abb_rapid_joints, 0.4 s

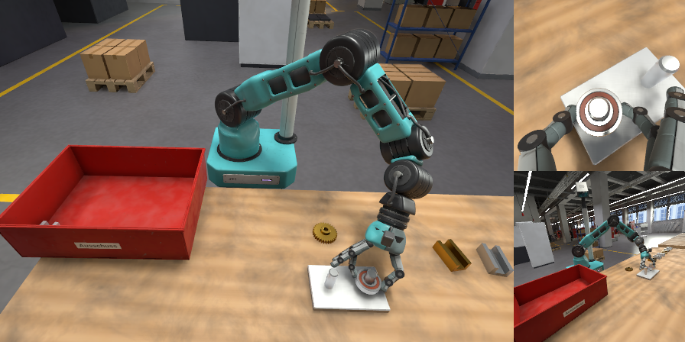R joints -51 51 90 44 24 146, 521 312 45, 56 -31 -77, -48 -88 0, 44, tips 0 -31 121, 19 76 117, 0 28 123, -19 76 117. Camera 824 60 583, -77 1 -64, -2 100 3
MoveAbsJ [-51.3,50.8,89.7,43.6,23.7,146.0], vmax, fine, tool0;
g_MoveTo 43.9;
Set_thumb [0.0,-30.6,121.1];
Set_index [19.3,75.9,116.7];
Set_middle [0.0,28.2,122.5];
Set_ring [-19.3,75.9,116.7];

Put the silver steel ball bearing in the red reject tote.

MoveAbsJ [-51.5,46.6,88.3,45.6,27.8,141.7], vmax, fine, tool0;
g_MoveTo 29.2;
Set_thumb [0.0,5.6,105.5];
Set_index [19.3,69.2,120.2];
Set_middle [0.0,-21.1,92.6];
Set_ring [-19.3,69.2,120.2];
